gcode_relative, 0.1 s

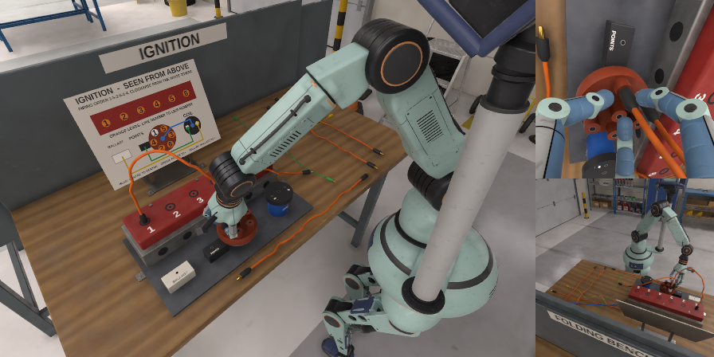R 392 339 977, 29 -11 -95, 83 -47 31, 28, tips 0 -22 146, 19 11 147, -19 11 146. Base. Camera 4 670 1621, 43 -58 -69, -80 -60 1

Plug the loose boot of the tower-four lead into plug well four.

G91 G1 X-5.8 Y2.4 Z9.9 A0.0 B0.0 C0.0 S28.1
